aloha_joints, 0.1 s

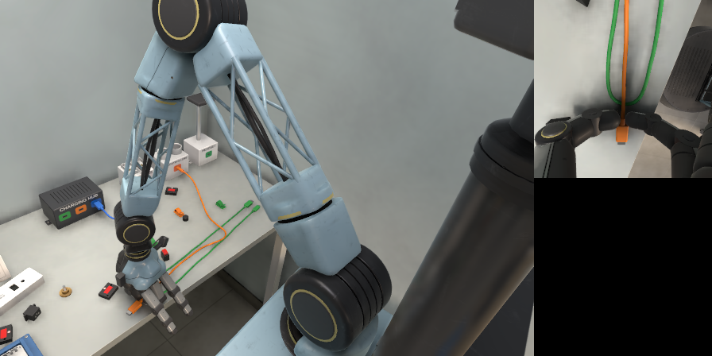R joints 7 41 17 132 -54 13 -128, 512 64 7, 0 0 -100, -99 -13 0, 6, tips 0 -16 158, 30 125 157, 0 13 160, -30 125 157. Torso joints 537. Base. Camera -37 425 879, 43 -69 -58, -79 -60 12
[0.124, 0.717, 0.294, 2.312, -0.948, 0.234, -2.240, 0.04, 0.000, -0.016, 0.158, 0.030, 0.125, 0.157, 0.000, 0.013, 0.160, -0.030, 0.125, 0.157, 0.537, 0.000, 0.000, 0.000]

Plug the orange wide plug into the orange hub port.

[0.124, 0.716, 0.294, 2.312, -0.948, 0.234, -2.240, 0.00, 0.000, -0.012, 0.158, 0.030, 0.125, 0.157, 0.000, 0.008, 0.160, -0.030, 0.125, 0.157, 0.537, 0.000, 0.000, 0.000]
